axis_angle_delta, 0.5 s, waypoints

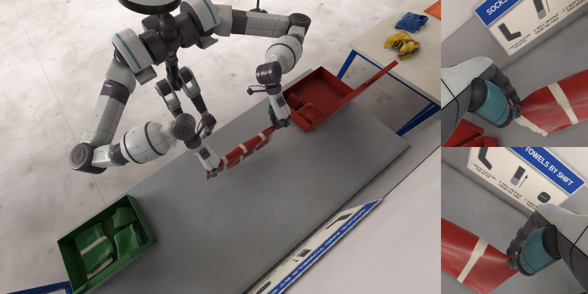R 641 -192 1103, 0 0 -100, 100 -3 0, 0, tips 20 44 153, 30 63 155, 5 63 154. L 649 180 1103, 0 1 -100, -100 1 0, 0, tips 24 -51 151, 28 -74 154, 6 -69 153. Base. Camera 954 -305 1988, -38 20 -90, 60 80 -7

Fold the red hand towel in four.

right position: 5.0 0.0 -3.0; rotation: 0.12 -0.11 0.99 0.5; thumb: 0.5 3.4 -1.4; index: -0.1 -2.3 -1.1; middle: 0.1 -1.0 -0.5
left position: 5.0 0.0 -3.0; rotation: -0.05 -0.39 0.92 0.8; thumb: 0.1 -2.4 -1.0; index: 0.1 1.8 -0.7; middle: 0.1 0.8 -0.4
base: 0.0 0.0 0.0
